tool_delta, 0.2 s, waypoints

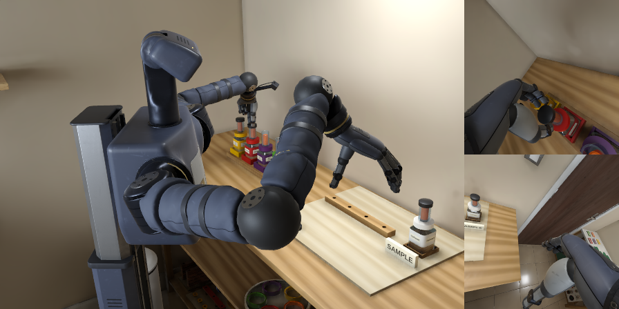R 244 469 933, 0 100 0, 100 0 -9, 96, tips 15 -12 123, 21 106 124, 4 106 125, -13 107 122, -28 104 102. L 45 669 1925, 1 100 1, 3 1 -100, 39, tips 15 -19 124, 24 -73 125, 5 -73 126, -10 -43 56, -22 -42 51. Base. Camera 857, -2 39 92, 100 5 0

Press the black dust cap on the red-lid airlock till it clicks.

R500500500 L500500495500500500506t500502500i500497500m500497500r500502506l500502505 B500500500
